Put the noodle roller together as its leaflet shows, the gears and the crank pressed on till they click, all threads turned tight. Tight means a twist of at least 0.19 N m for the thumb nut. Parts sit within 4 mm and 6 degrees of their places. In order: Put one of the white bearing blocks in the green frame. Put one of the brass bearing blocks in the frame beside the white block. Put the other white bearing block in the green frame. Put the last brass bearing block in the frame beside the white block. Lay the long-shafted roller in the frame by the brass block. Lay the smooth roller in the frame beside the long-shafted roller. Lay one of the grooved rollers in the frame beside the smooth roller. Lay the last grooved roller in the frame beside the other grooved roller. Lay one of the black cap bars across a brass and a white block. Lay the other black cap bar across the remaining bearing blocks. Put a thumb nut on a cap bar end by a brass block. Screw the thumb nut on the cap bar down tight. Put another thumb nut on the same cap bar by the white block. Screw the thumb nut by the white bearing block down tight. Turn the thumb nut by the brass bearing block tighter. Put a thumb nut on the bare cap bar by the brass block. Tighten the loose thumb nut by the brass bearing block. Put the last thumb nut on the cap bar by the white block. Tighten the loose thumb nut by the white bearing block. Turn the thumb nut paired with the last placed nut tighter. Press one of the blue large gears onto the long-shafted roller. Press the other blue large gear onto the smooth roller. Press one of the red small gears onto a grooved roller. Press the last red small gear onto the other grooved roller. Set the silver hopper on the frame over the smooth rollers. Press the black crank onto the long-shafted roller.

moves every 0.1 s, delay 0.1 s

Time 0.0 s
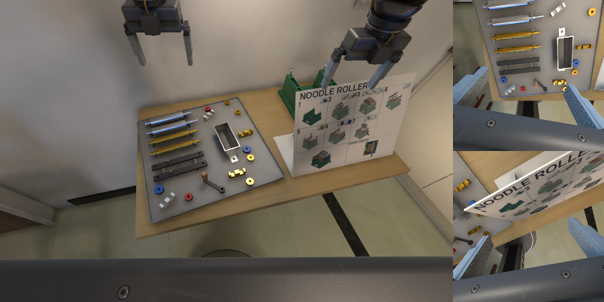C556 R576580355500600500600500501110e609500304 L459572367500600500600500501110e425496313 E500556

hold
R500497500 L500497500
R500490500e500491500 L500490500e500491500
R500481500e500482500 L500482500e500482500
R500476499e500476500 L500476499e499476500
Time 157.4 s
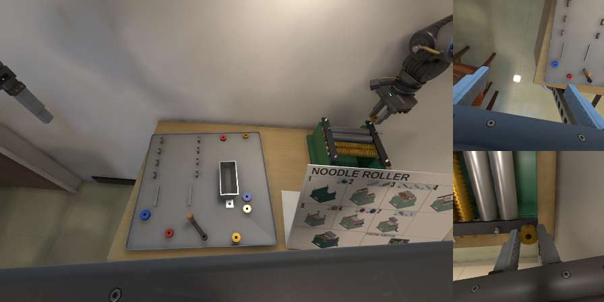C556 R633631373500600500492500600026e622542315 L393573319500600500599500489110e362498265 E497556

R500502500
R500503500
R500504500
R500505500
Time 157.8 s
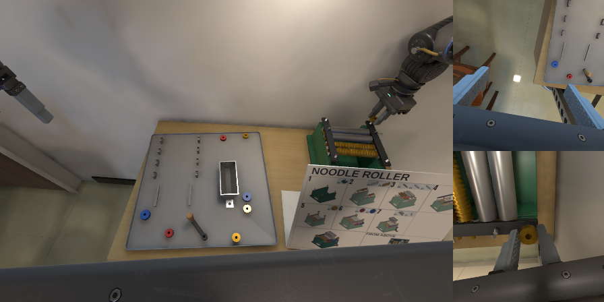C556 R633632374500600500492500600026e622543316 L393573319500600500599500489110e362498266 E497556

R500504500
R500503500
hold
hold
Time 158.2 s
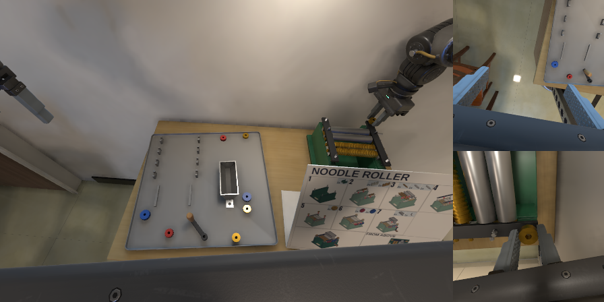C556 R633634374500600500492500600026e622544316 L393573319500600500599500489110e362498265 E497556

R500500499500516500500
R500499499500533500500
R500499499500548500500
R500499499500555500500
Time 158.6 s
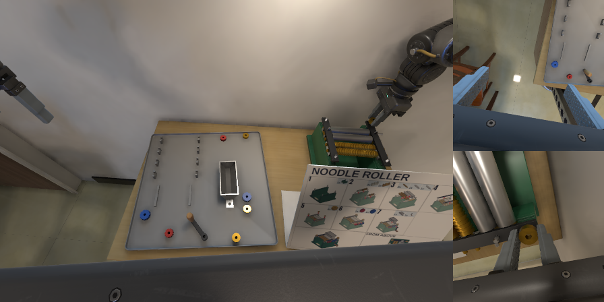C556 R633634373500600500521500598025e622545316 L393573319500600500599500489110e362498265 E497556

R500499499500558500500
R500499500500559500500e499505501
R499499500500559500500e500500501
R499499500500560500500
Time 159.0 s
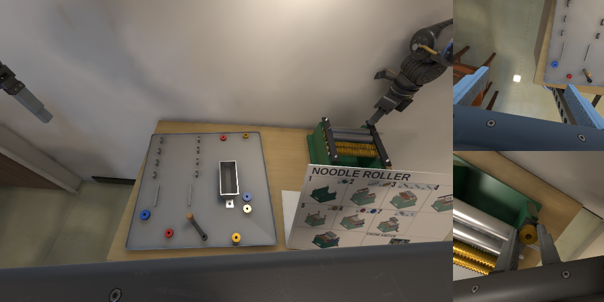C556 R633633374500600500585500552025e623547316 L393572319500600500599500489110e362497265 E497556

R500499500500560500500e501498500
R500499499500560500500
R500499499500560500500e503499500
R500499499500559500500e500499499
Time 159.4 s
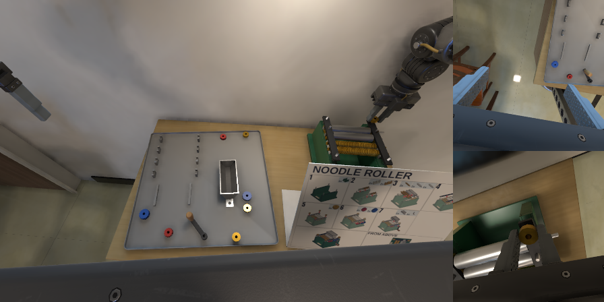C556 R633632374500600500596500472025e622547316 L393571319500600500599500489110e363497265 E497556

R500500499500553500500
R500500499500544499511
R500500499500527500500
hold
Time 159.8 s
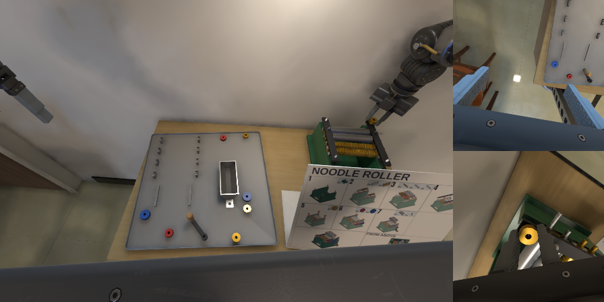C556 R633634374500600500557500418031e623549316 L393573319500600500599500489110e362497265 E497556

hold
R499499500500497500500
R499499501500484500500
R500500501500468500500
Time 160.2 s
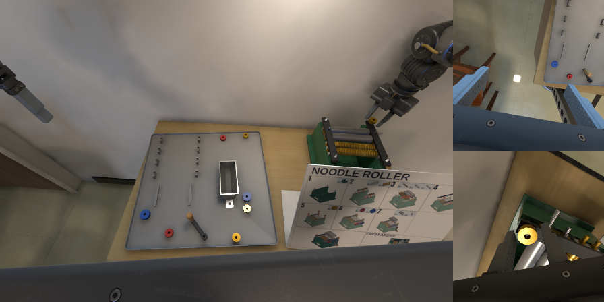C556 R633633373499600500556500417036e623550316 L393573319500600500599500489110e362497265 E497556

R500500500500454500500e501490501
R500500499500446500500
R500499500500442500500
R500500500500442500500
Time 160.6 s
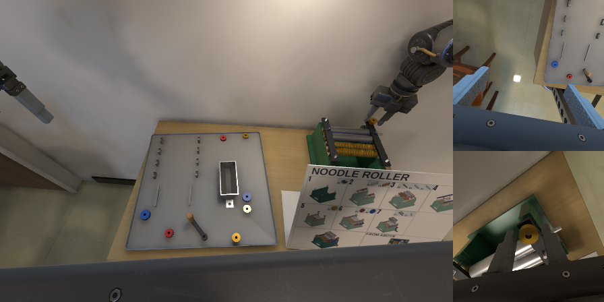C556 R633634373500600500595500468036e623547316 L393573319500600500599500489110e362498266 E497556

R500499500500442500500
R500500500500441500500
R500500500500442500500e502497499
R500500499500442500500e501502499
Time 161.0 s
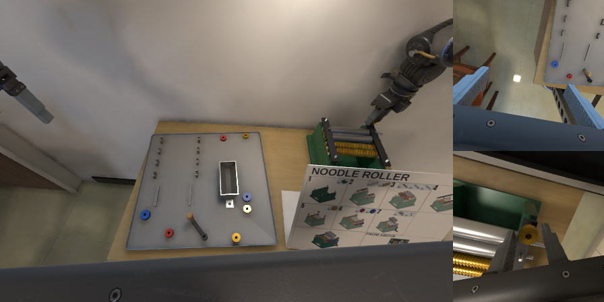C556 R633634374500600500588500548036e622544316 L393573319500600500599500489110e362498266 E497556

R500499500500442500500
R501499500500442500500e500501500
R500500500500442500500
R500501499500443500500e502502499
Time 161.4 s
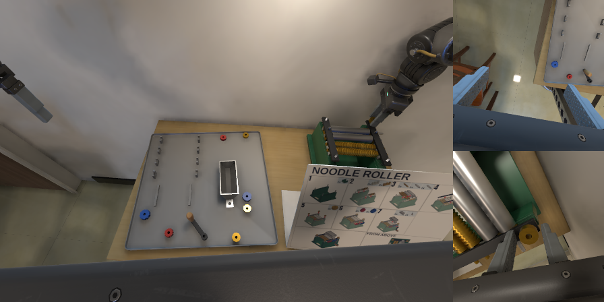C556 R633633374500600500526500597036e622543316 L393573319500600500599500489110e362497265 E497556

R500500500500448500500
R500500500500457500475e500502500
R500500500500474500500
R500500500500490500500
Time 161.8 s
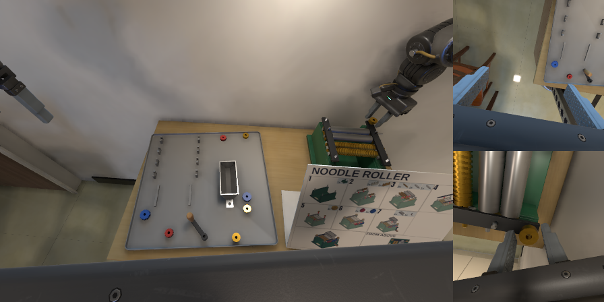C556 R633633374500600500461500592036e622544316 L393573319500600500599500489110e362497266 E497556

hold
R500499500500500500500
hold
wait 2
R500499500500516500500
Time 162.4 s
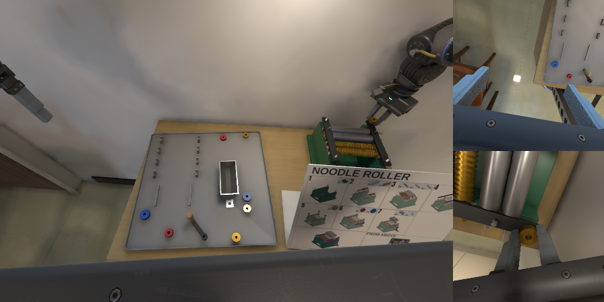C556 R633633374500600500457500590024e622544316 L393573319500600500599500489110e362497265 E497556

R500499500500533500500
R500499500500547500500
R500499499500554500500
R500499499500558500500
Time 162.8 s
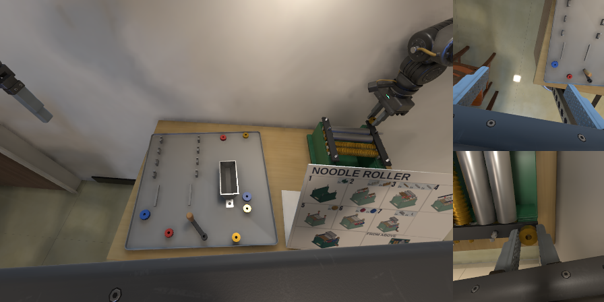C556 R633633374500600500503500600024e622546316 L393573319500600500599500489110e362497265 E497556

R500499499500559500500e502504500
R500499499500559500500e501498500
R500499499500558500500
R500499499500558500500e501501500
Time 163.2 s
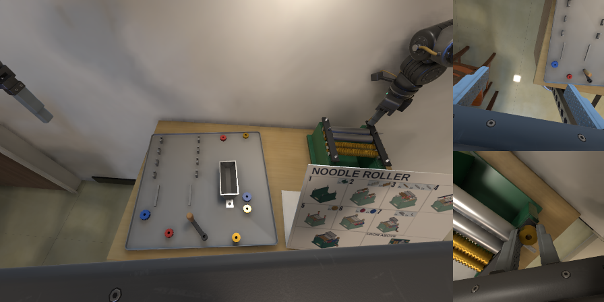C556 R633634374500600500575500566024e623548316 L393573319500600500599500489110e362497265 E497556

R500499499500559500500e500500499
R500499499500558500500e499498499
R500499499500558500500e499499499
R500499499500558500500e500497499
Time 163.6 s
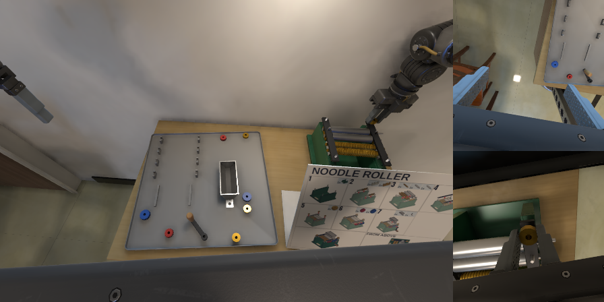C556 R633634374500600500600500491024e623548316 L393573319500600500599500489110e362497265 E497556

R500499499500558500500
R499499499500552500500
R499499499500543500513
R499499499500526500500
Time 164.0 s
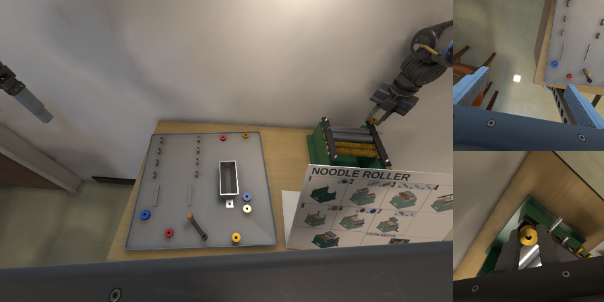C556 R633634374500600500566500425024e623549315 L393573319500600500599500489110e362497265 E497556

hold
hold
R500501500500497500500
R501501500500484500500
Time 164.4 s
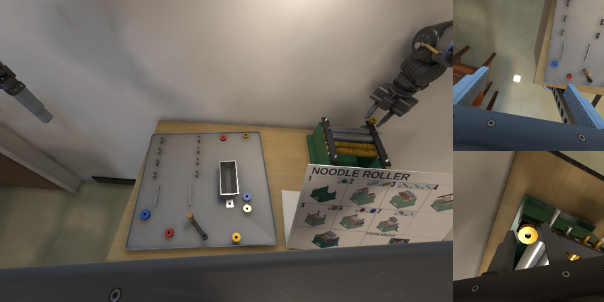C556 R633634374500600500554500416037e623550316 L393573319500600500599500489110e362497266 E497556

R501500500500468500500
R500499500500454500500e499491500
R499499500500446500500
R499499500500442500500
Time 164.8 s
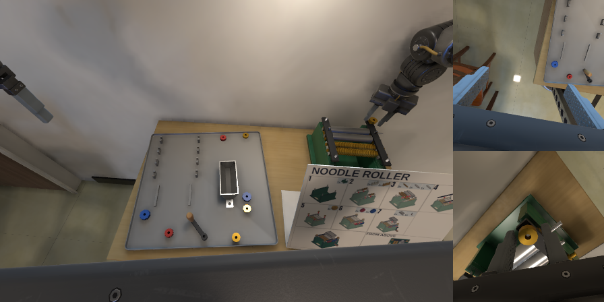C556 R633634374500600500586500450037e623548316 L393573319500600500599500489110e362497265 E497556

R500500500500441500500
R500500500500441500500
R500500499500442500500
R500499500500441500500e498496501
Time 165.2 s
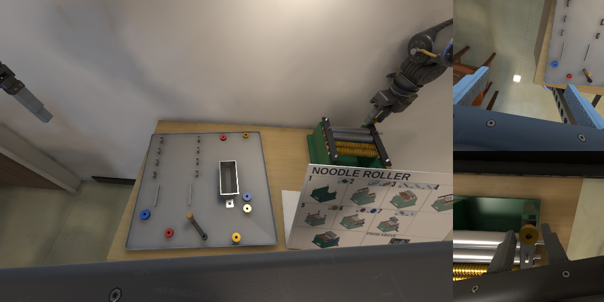C556 R633633374500600500596500528037e623545316 L393573319500600500599500489110e362497265 E497556

R500500499500441500500
R500500500500441500500e499499501
R500500500500442500500e501501500
R500500500500442500500
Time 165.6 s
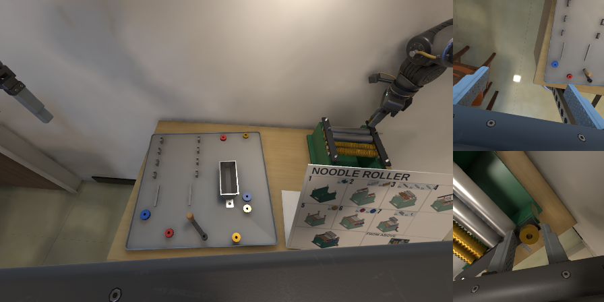C556 R633634374500600500545500590037e622544316 L393573319500600500599500489110e362498266 E497556

R501500500500443500500e501500500
R500499500500448500500e501502500
R500500500500457500475
R500500500500474500500
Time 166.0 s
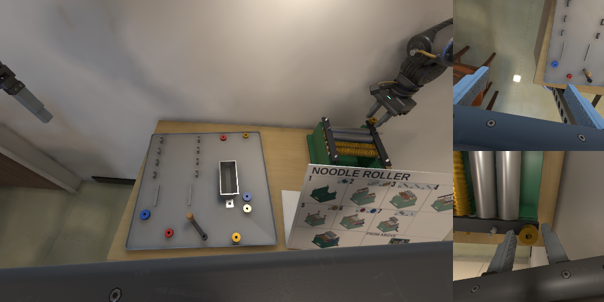C556 R633633374500600500472500596037e622544316 L393573319500600500599500489110e362497265 E497556

R500500500
hold
R500500499500500500500
hold
hold
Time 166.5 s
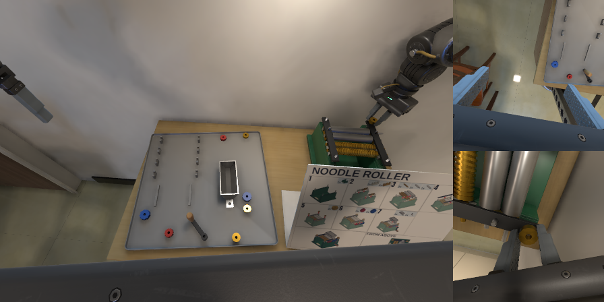C556 R633633374500600500457500590025e622544316 L393573319500600500599500489110e362497265 E497556

hold
R500500499500516500500
R500500500500533500500
R500500500500548500500
R500500499500554500500
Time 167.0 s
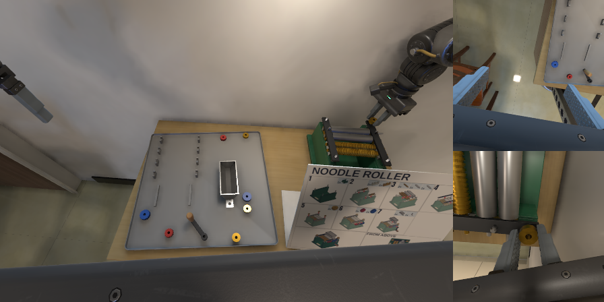C556 R633633374500600500485500599025e622545316 L393573319500600500599500489110e362497265 E497556

R500500499500557500500
R500500499500558500500e502505499
R500500499500559500500e500502499
R500500499500559500500e500499500
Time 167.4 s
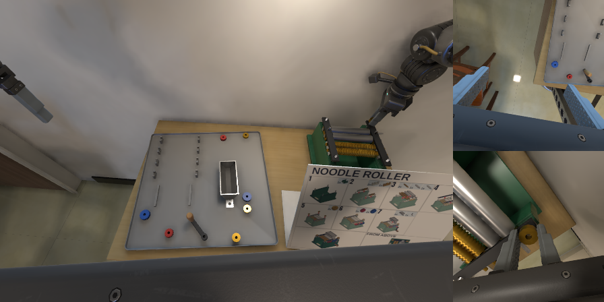C556 R633634374499600500560500580025e623548315 L393573319500600500599500489110e362497265 E497556

R500500499500558500500 Le500500500
R500500499499558500500e499501502
R500500499499558500500e498499502
R500500499500559500500e500496499
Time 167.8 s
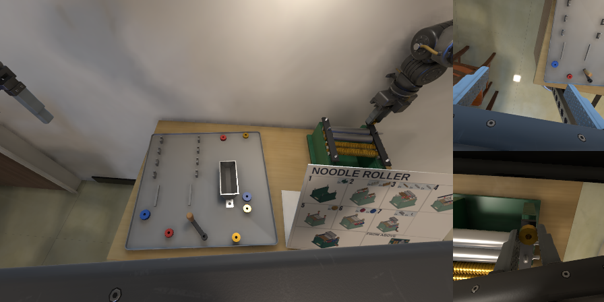C556 R633634374500600500599500511025e623549316 L393573319500600500599500489110e362498265 E497556

R500500499500559500500 Le500500500
R500500499500558500500e500499499
R500500499499551500500 Le501504499
R500500499499542500511e498499502
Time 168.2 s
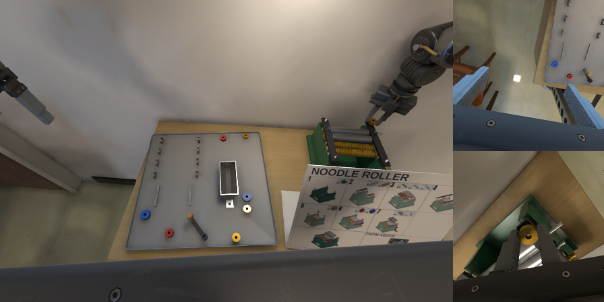C556 R633635374500600500577500436025e623551315 L393574319500600500599500489110e362499266 E497556

R500500499500526500500
R500500499500510500500
hold
R499500500500497500500
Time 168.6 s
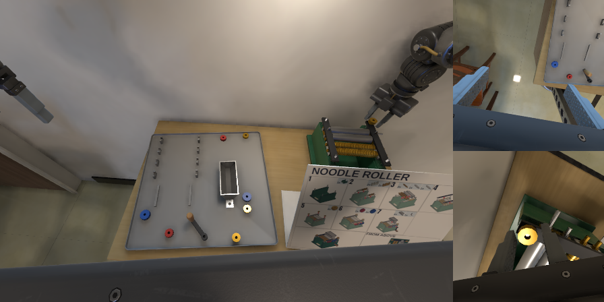C556 R633634374500600500554500416036e623549315 L393573319500600500599500489110e362498266 E497556

R499500500500484500500
R500499500500468500500
R500499500500454500500
R500499500500447500500
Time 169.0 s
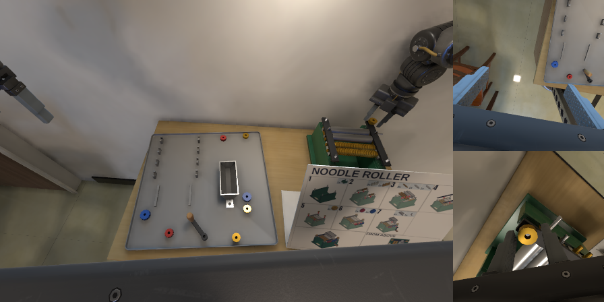C556 R633634373500600500576500435036e623549315 L393573319500600500599500489110e362498265 E497556

R500500500500443500500
R500500500500441500500e497488501
R500500500500442500500e500490500
R500499500500442500500e501497500
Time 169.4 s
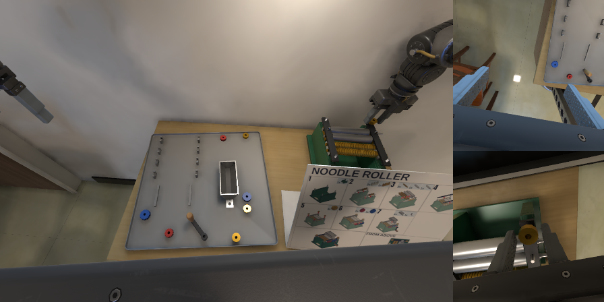C556 R633634374500600500600500509036e622545316 L393573319500600500599500489110e362498266 E497556

R500500500500442500500
R500500500500442500500e501499500
R500500500500442500500
R500500500500441500500e501502500
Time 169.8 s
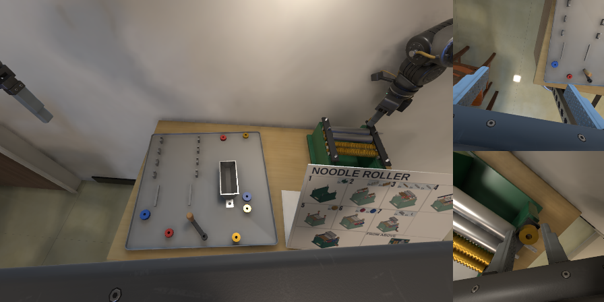C556 R633634374500600500562500578036e622544316 L393573319500600500599500489110e362497265 E497556

R500499500500441500500
R500500500500443500500e501503500
R500500500500448500500
R500500499500457500475e501502499
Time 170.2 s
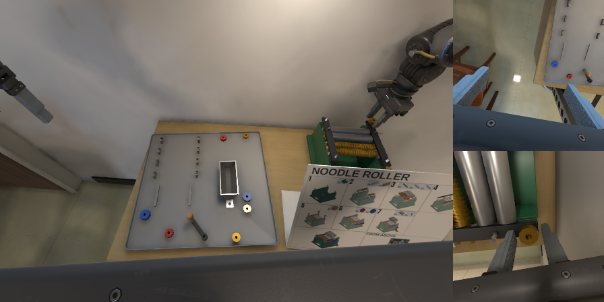C556 R633634374500600500487500599036e622544316 L393573319500600500599500489110e362498266 E497556

R500500500500474500500
R500500500500490500500
hold
hold
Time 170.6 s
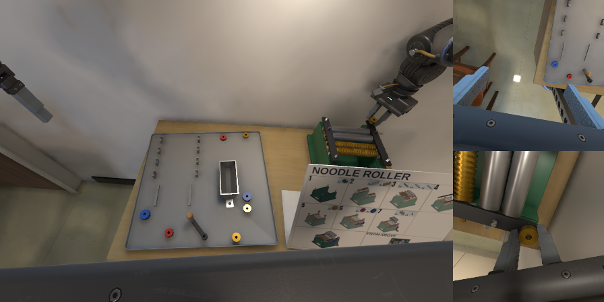C556 R633633374500600500457500590026e622544316 L393573319500600500599500489110e362497265 E497556

hold
R501500500500516500500
R500500500500533500500
R500500500500547500500
R501500500500555500500
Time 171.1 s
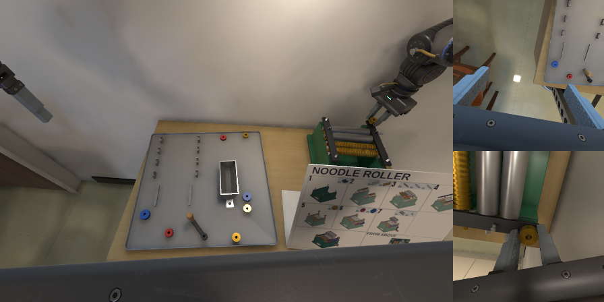C556 R633633374500600500476500597026e622545316 L393573319500600500599500489110e362497265 E497556

R501500499500558500500
R501500499500559500500e501503499
R500500499500558500500
R500500499500558500500e500500499
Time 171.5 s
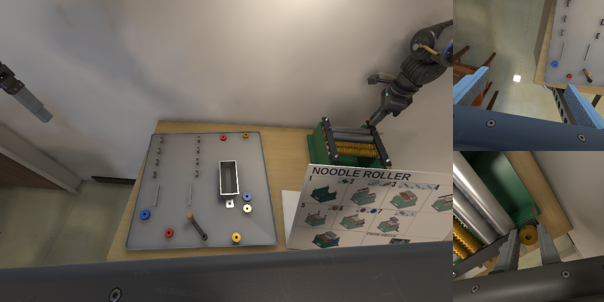C556 R633634374500600500552500586026e623548316 L393573319500600500599500489110e362497265 E497556

R500500499500559500500e501498499
R500500499500559500500
R500500499500558500500e501499499
R500500499499559500500e499497501
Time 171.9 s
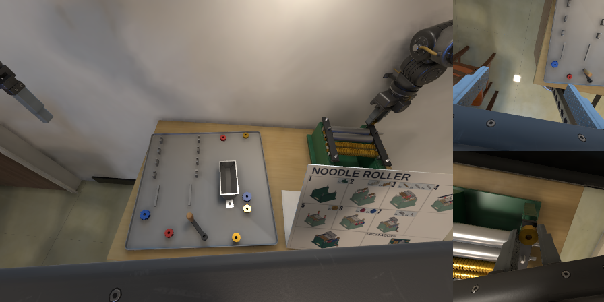C556 R633634374500600500598500521026e623548316 L393573319500600500599500489110e362497265 E497556

R500500498499559500500 Le500499500
R500500498499557500500
R499500499500552500500
R499500499500542500511
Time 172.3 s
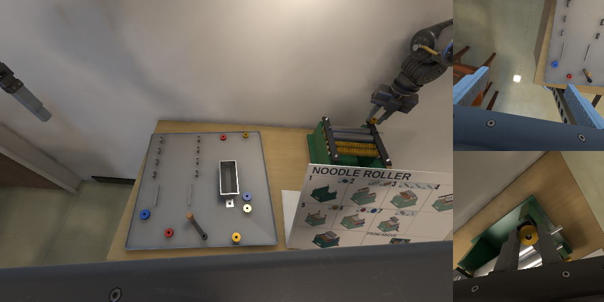C556 R633634374500600500582500443026e623548315 L393573319500600500599500489110e362497265 E497556

R499500499500526500500
hold
R499500499500502500500
R500500500500497500500
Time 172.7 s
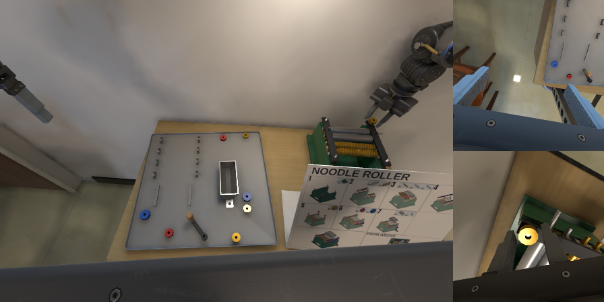C556 R633634374500600500554500416037e623550316 L393573319500600500599500489110e362497265 E497556

R500500500500484500500
R500500500500468500500e500493500
R500500500500454500500
R500499500500446500500
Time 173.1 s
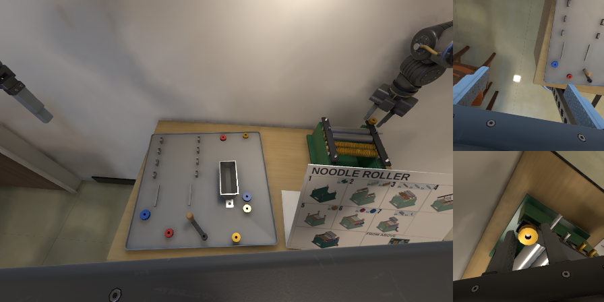C556 R633634374500600500570500429037e623549315 L393573319500600500599500489110e362497265 E497556

R500499500500443500500
R500499500500442500500
R500500499500442500500
R500500500500441500500
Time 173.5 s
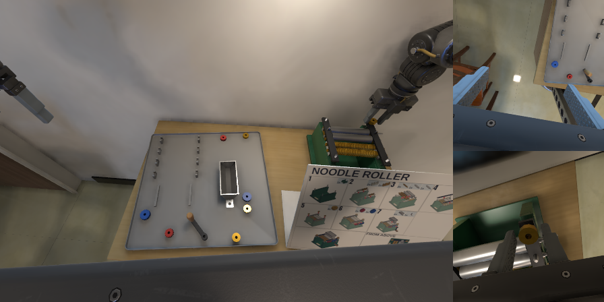C556 R633634374500600500600500498037e623547316 L393573319500600500599500489110e362498266 E497556

R500500500500442500500
R500500500500441500500e498497501
R500500499500441500500e499500500
R500500500500441500500e501502500
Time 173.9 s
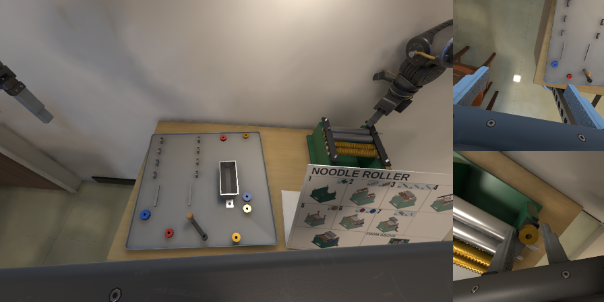C556 R633634374500600500570500571037e622544316 L393573319500600500599500489110e362498266 E497556

R500500500500441500500
R500500500500443500500e501499500
R500499500500449500500e501501500
R500499500500457500475
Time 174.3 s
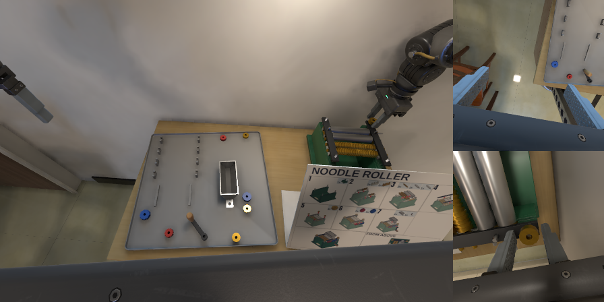C556 R633634374500600500496500600037e622544316 L393573319500600500599500489110e362497265 E497556

R500500500500474500500
hold
hold
hold
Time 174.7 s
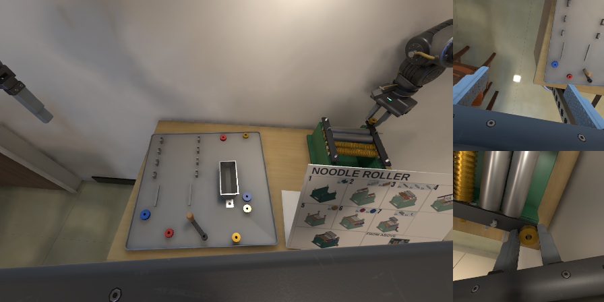C556 R633634374500600500457500590026e622544316 L393573319500600500599500489110e362497265 E497556

hold
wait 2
R500500500500516500500
R500500500500533500500
R500500500500547500500
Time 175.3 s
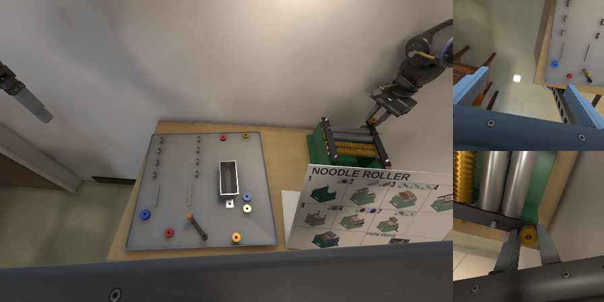C556 R633634374500600500463500593025e622544316 L393573319500600500599500489110e362497265 E497556

R500500499500553500500
R500500499500558500500
R500500499500558500500e501505499
R500500499500559500500
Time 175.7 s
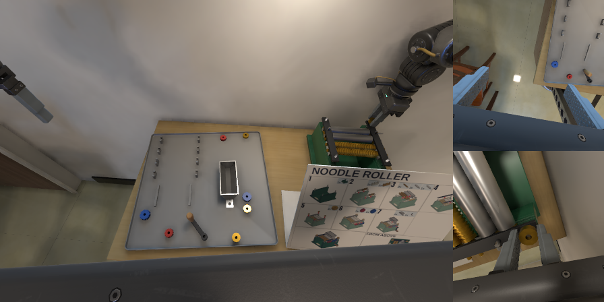C556 R633634374500600500533500594025e623548316 L393573319500600500599500489110e362497265 E497556

R500500499500559500500e500501499
R500500499500559500500
R500500499500558500500e500499499
R500500499500558500500e500498499
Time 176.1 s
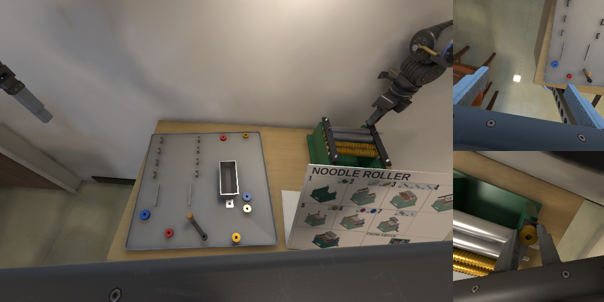C556 R633634374500600500592500540025e623549316 L393573319500600500599500489110e362497265 E497556

R500500499500557500500
R500500499500558500500e500499499
R500500499500558500500
R500500499500552500500e500499500
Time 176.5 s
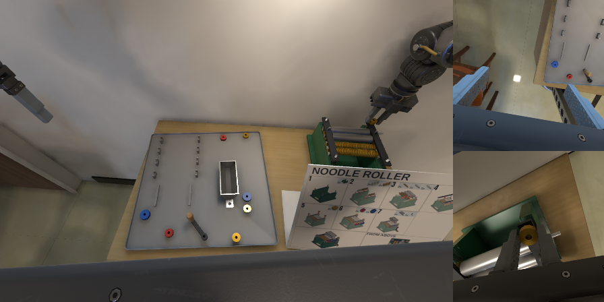C556 R633634374500600500592500461025e623549315 L393573319500600500599500489110e362497265 E497556

R499500499500543500512
R499500499500526500500
hold
hold
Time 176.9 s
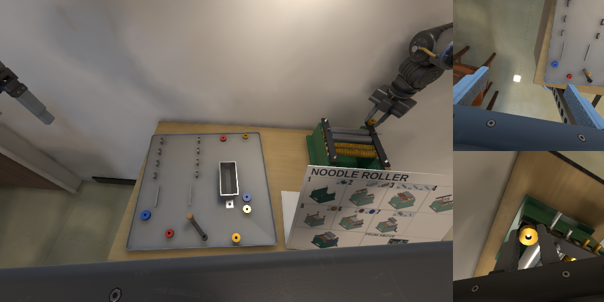C556 R633635374500600501555500416025e623550315 L393574319500600500599500489110e362498266 E497556

hold
hold
hold
hold
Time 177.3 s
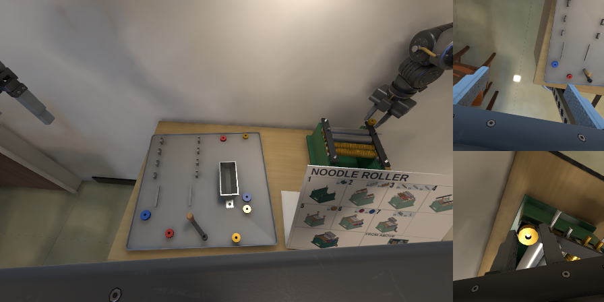C556 R633635374500600500553500415037e623550315 L393574319500600500599500489110e362498266 E497556

R500500500500497500500
R500500500500484500500
R500499500500468500500
R500499500500455500500
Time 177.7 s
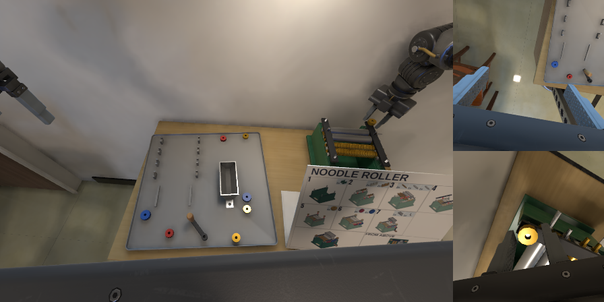C556 R633635373500600500560500420037e623550315 L393574319500600500599500489110e362498266 E497556

R500499500500446500500e499490500
R500500500499442500500
R500500500500441500500
R500500500500442500500
